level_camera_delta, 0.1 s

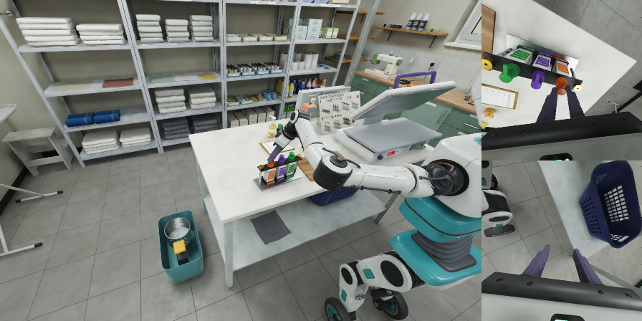R 1113 883 800, -16 93 33, 18 -31 93, 60. L 170 590 792, -30 93 21, -59 -1 -81, 23. Base. Camera 1610, 2 61 79, 100 -3 0

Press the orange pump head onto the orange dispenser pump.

R499500500500500500500 L500513500499500499478 B500500500
